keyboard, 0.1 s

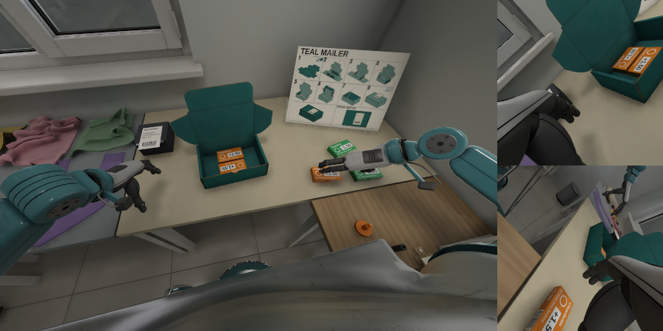R 302 449 290, 1 94 34, -100 0 2, 96, tips 15 -19 120, 21 113 120, 4 114 121. L -282 427 213, 5 100 0, 2 0 -100, 96, tips 16 12 123, 21 -106 124, 4 -106 125. Base. Head -13 56. Camera 543, 0 83 57, 100 0 0

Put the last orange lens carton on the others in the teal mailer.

R> a4 f14 w5
